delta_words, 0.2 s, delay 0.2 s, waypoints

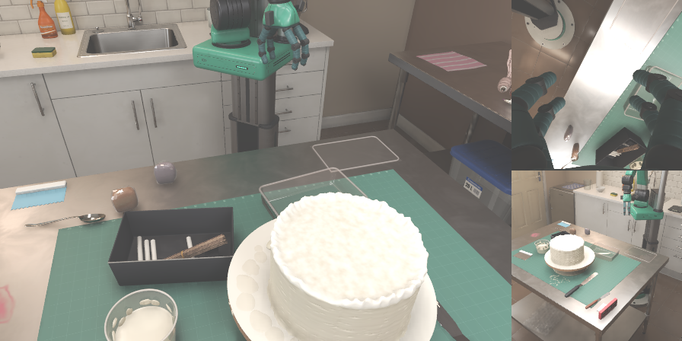R 75 352 1029, 11 99 -1, 73 -8 -68, 92, tips 18 -56 147, 18 51 147, -18 51 147, -18 -51 147. Camera 638, 0 57 82, 100 0 0

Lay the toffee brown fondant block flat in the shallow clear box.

R left 68 down 33 near 44 cw 16 tipright 7 close 15t500507500i500493500m500493500r500507500
